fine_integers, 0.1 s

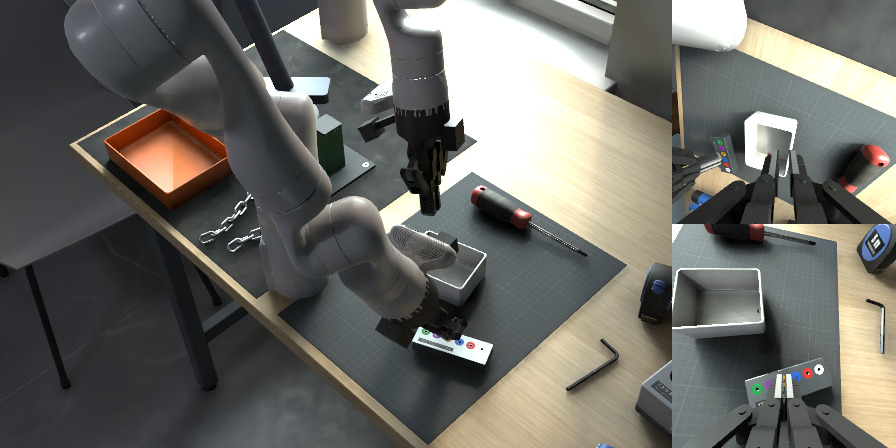R 273 -458 52, 35 32 -88, 81 -57 12, 1. L 251 -267 108, 9 -28 -96, 34 91 -24, 11. Camera 286 -1185 981, -13 69 -71, 99 11 -8
27273,-45835,5207,-25805,-13952,-7244,146,25093,-26701,10825,4986,29380,-3983,1061

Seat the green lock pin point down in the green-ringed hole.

26869,-45253,5272,-25747,-14942,-5111,0,25091,-26703,10842,4982,29368,-3992,1062
